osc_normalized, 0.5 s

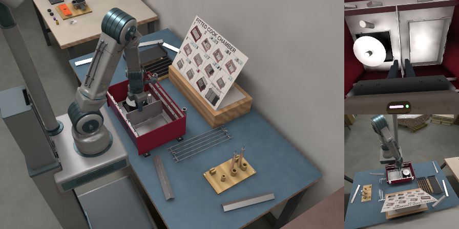R 328 149 117, 0 0 -100, 8 -100 0, 18. Base. Camera -10 -899 1252, 30 61 -74, 89 -45 0

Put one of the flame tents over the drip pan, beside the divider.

[0.112, -0.505, 0.381, 0.001, -0.007, 0.478, -0.01, 0.000, 0.000, 0.000]
